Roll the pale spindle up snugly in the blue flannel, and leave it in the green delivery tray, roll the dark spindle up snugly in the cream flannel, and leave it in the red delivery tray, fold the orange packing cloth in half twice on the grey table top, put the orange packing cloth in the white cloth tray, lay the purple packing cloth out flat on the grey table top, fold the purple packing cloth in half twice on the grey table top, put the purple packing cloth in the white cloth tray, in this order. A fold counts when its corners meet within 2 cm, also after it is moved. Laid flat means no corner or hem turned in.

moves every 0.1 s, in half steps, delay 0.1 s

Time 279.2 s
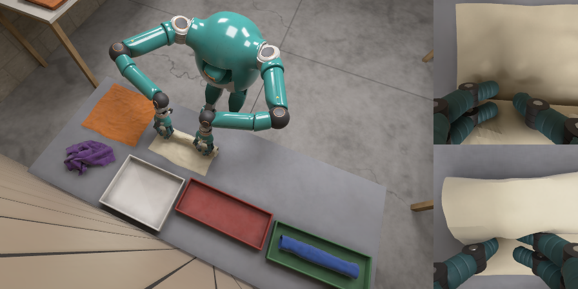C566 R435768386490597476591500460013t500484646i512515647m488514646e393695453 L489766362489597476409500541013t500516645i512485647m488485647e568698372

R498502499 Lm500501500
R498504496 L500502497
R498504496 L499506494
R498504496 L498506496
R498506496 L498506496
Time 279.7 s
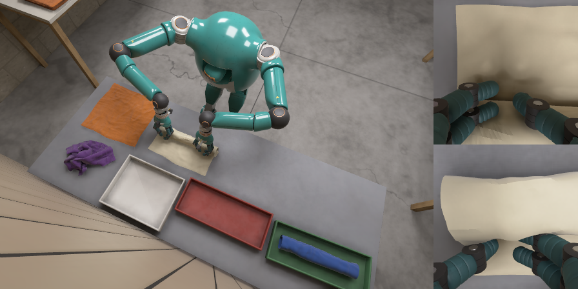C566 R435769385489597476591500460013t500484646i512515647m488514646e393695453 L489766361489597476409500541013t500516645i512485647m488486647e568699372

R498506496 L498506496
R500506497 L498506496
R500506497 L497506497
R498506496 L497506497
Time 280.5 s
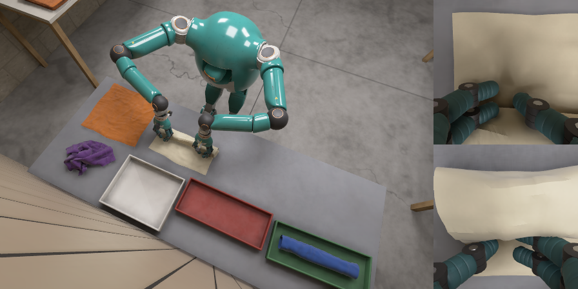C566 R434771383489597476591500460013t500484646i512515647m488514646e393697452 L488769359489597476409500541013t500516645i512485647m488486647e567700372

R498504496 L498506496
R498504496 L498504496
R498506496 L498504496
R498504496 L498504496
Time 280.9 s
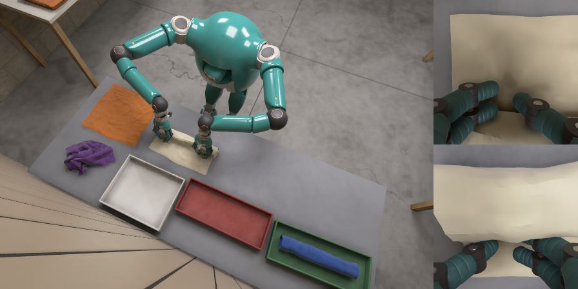C566 R434772383489597476591500460013t500484646i512515647m488514646e394698452 L487770359489597476409500541013t500516645i512485647m488485647e567701372

hold
hold
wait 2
R498498496 L498498496
R496498492 L498496490
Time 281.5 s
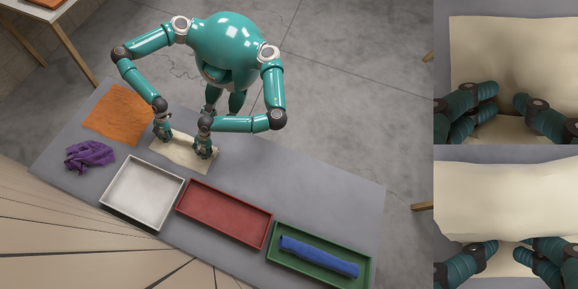C566 R433772382489597476591500460013t500484646i512515647m488514646e394698451 L487770358489597476409500541013t500516645i512485647m488485647e567701372

R496494489 L496494486
R494490488 L494492488
R496484492 L496486492
R500480497 L498482496
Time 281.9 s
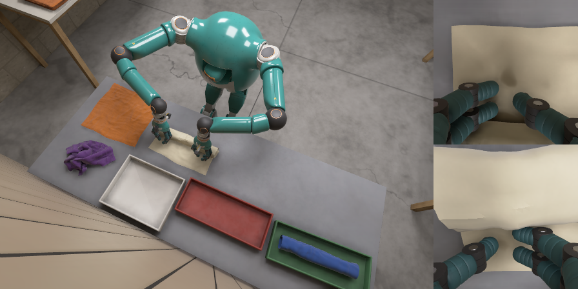C566 R432771380489597476591500460013t500484646i512515647m488514646e394697451 L486769356489597476409500541013t500516645i512485647m488485647e566701372

R500476500 L500476497
R499472502 L500474500
R499472502 L500476503
R502476501 L500480503
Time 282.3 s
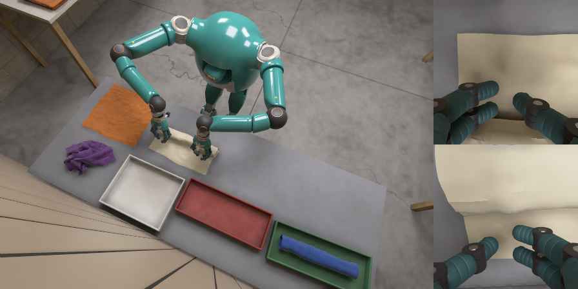C566 R432766380489597476591500460013t500484646i512515647m488514646e394695451 L486764355489597476409500541013t500516645i512485647m488485647e566698372

R503482505 L503482505
R504484511 L506484512
R506488518 L507488516
R508490519 L508490519
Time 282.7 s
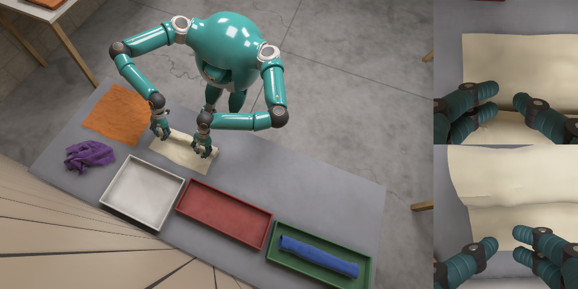C566 R433762381489597476591500460013t500484646i512515647m488514646e393693452 L487760357489597476409500541013t500516645i512485647m488485647e567696372

R506494515 L507494516
R504496511 L506496512
R503500505
R503500503e501494498
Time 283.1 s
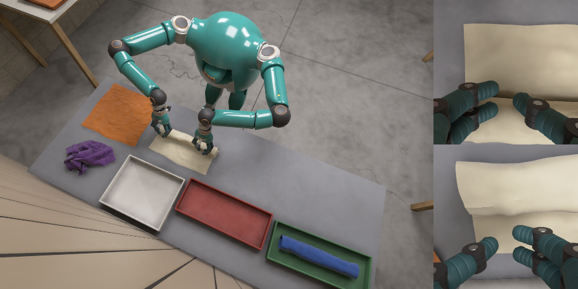C566 R434760384489597476591500460013t500484646i512515647m488514646e392692454 L488759360489596476409500541013t500516645i512485647m488485647e569695372

Re501494498 L500500500
hold
hold
hold
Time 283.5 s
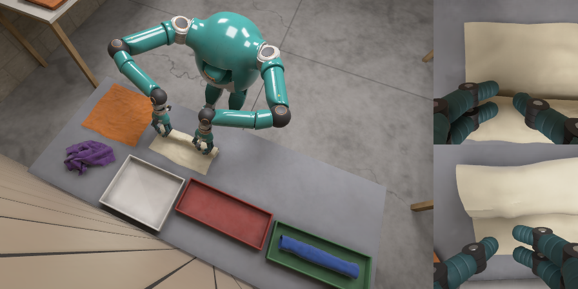C566 R434760385489597476591500460013t500484646i512515647m488514646e393691454 L488759360489597476409500541013t500516645i512485647m488485647e569695372

R502502507 L502502507
R506504512500502500500 L504504514
R504506514 L506506515501502498500
R504506511 L506508512
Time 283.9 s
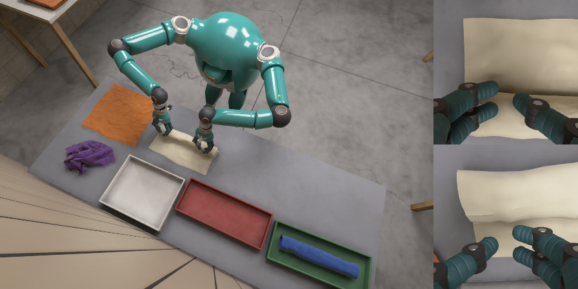C566 R435760386489597476591500459013t500484646i512515647m488514646e392691454 L489759362489597476409500541013t500516645i512485647m488485647e569695372

R502508507 L505510507
R500510503 L503510503
R499512502 L500512500
R500512500 L499512502
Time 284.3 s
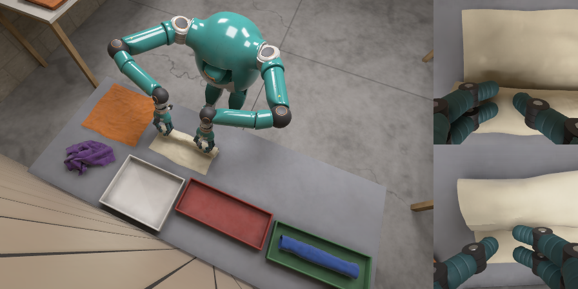C566 R435762387489597476591500459013t500484646i512515647m488514646e392692455 L490761363490597477409500541013t500516645i512485647m488485647e570696372

R500508500 L499508502
R500504500 Le502494501
hold
hold
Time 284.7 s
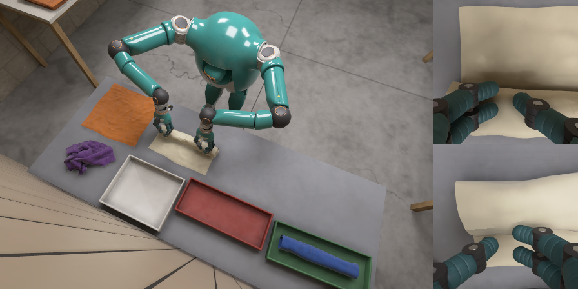C566 R435764387489597476591500459013t500484646i512515647m488514646e392693454 L490762363490597477409500541013t500516645i512485647m488485647e569697372

hold
hold
R500498500
R500498500
hold
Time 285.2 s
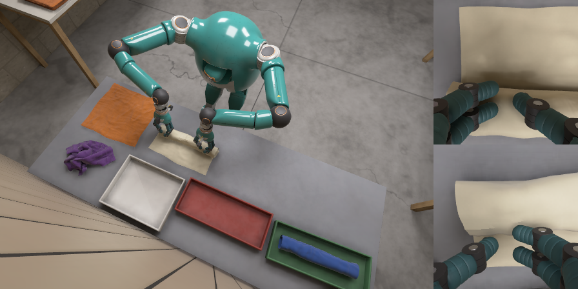C566 R435764388489597476591500459013t500484646i512515647m488514646e392693454 L490762364490597477409500541013t500516645i512485647m488485647e569696372

hold
L501502498
R500502497 L500504497
R500506497 L500506497
L498506499
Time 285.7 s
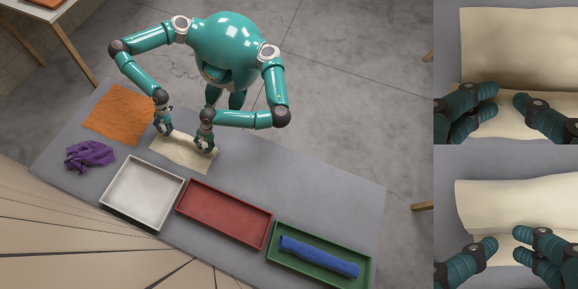C566 R435764387489597476591500459013t500484646i512515647m488514646e392693454 L490763363490597477409500541013t500516645i512485647m488485647e569697372

R500506500 L500506500
R498506499
R498508499 L499506502
hold
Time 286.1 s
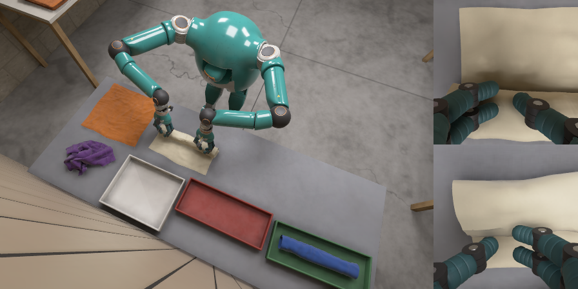C566 R435765387489597476591500459013t500484646i512514646m488514646e392693454 L490763363490597477409500541013t500516645i512485647m488486646e569697372

hold
L500506500m500500501
R498506499
Ri500502501
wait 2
L498506499
R495506496i500503502 L497506497
R495506493 L497506495m500499502
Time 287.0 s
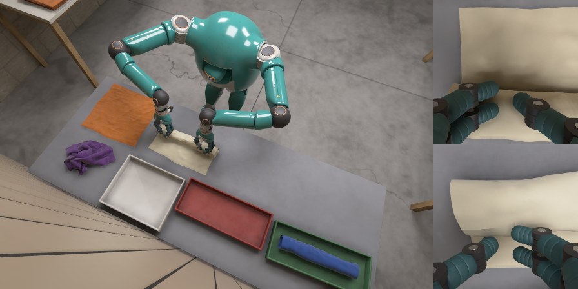C566 R435765387490597476591500459012t500484646i512513646m488514646e392693454 L490763363490597477409501541013t500516645i512485647m488486646e569697372

R495504493 L497504495
R497504495i500504502 L497504495
R495506493 L495506493
R495506493i500504502 L495506493
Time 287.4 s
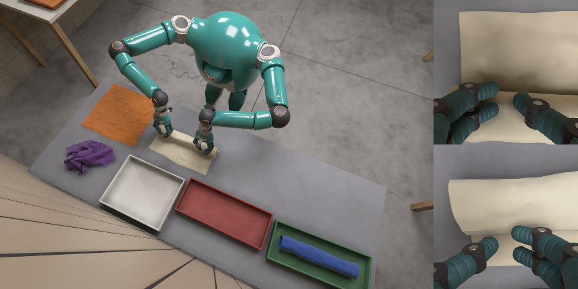C566 R435765386490597476591500459012t500484646i512513646m488514646e393694454 L489763362490597477409501541013t500516645i512485647m488486647e569697372

R497504495 L497506495
R497504495 L498504496
R497506495i500504502 L498506496
R497506495 L497506495m500499500
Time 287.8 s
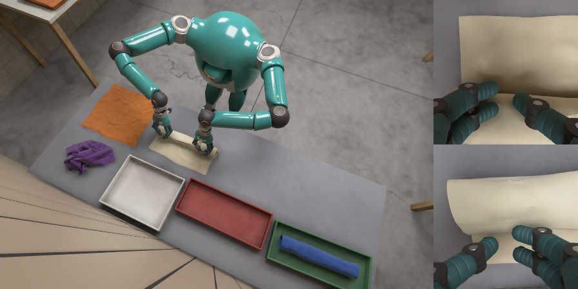C566 R434765384489597476591500459013t500484646i512514647m488514646e393694453 L488763361490597477409501541013t500516645i512485647m488486647e568697372

R498506496 L497506495
R498506496 L498506496
Lm500499500
hold
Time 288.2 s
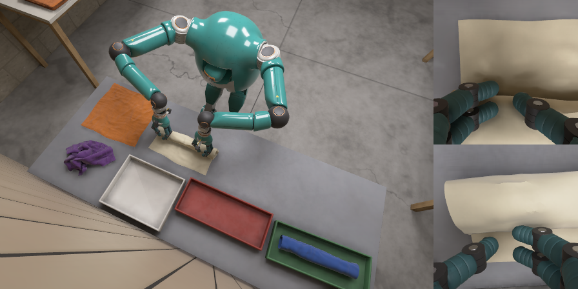C566 R433765383489597476591500459013t500484646i512515647m488514646e393694453 L488763359490597477409501541013t500516645i512485647m488485647e568697372

R502504501
hold
L500504500
R500506497 L500506497
L498506496
R500506497 L498506496
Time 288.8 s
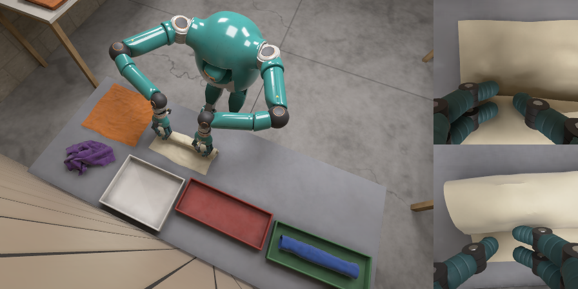C566 R433765383489596476591500459013t500484646i512515647m488514646e393694453 L488764359490597477409500541013t500516645i512485647m488485647e568697372

R500506497i500503500 L497504497
R498504496i500502500 L498504496
R498504496 L498506496
R499504494i500501500 L498506496m500501500
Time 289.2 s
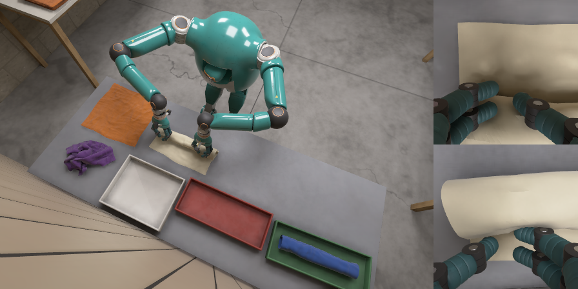C566 R433766382489597476591500459014t500484646i512517647m488514646e393695452 L487764358490597477409500541013t500516645i512485647m488485647e567698372

R499506494i500499500 L498508496
R498508496i500499499 L500508497
R497508497i500498499
R498504499 L500502500
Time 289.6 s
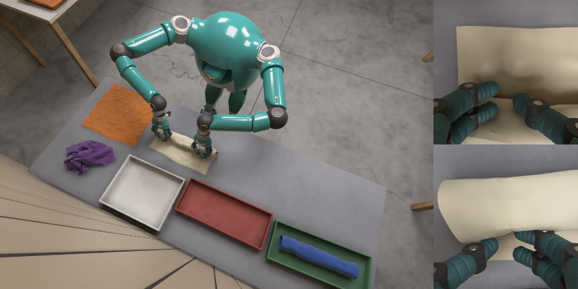C566 R433767381489597476591500459014t500484646i512516647m488514646e394696452 L487766357490597477409500541013t500516645i512485647m488485647e567699372

hold
Ri500499500
hold
Ri500499500 L498502499
R498504499i500499500 L498504496
